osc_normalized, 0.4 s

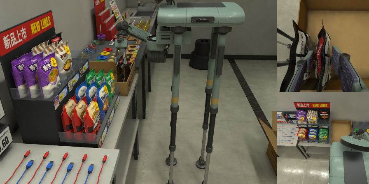R 483 -85 932, 1 50 -87, 100 -1 1, 46. Base. Camera 122 1597 1568, 13 -88 -46, -99 -13 -3

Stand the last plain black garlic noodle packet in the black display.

[-0.005, -0.002, -0.008, -0.001, 0.012, -0.001, 0.39, 0.000, 0.000, 0.000]
